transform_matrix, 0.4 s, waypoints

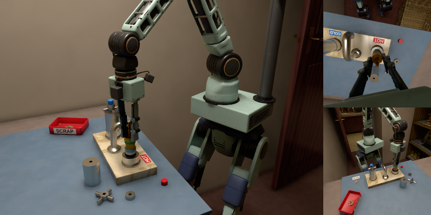R 490 -39 158, 0 0 -100, -8 100 0, 34. Base. Camera 992 601 581, -66 -65 -39, -70 71 0
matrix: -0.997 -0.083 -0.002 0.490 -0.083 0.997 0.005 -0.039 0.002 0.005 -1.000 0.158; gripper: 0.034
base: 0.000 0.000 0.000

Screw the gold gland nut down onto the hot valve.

matrix: -0.714 0.700 -0.007 0.490 0.700 0.714 0.001 -0.038 0.006 -0.004 -1.000 0.157; gripper: 0.000
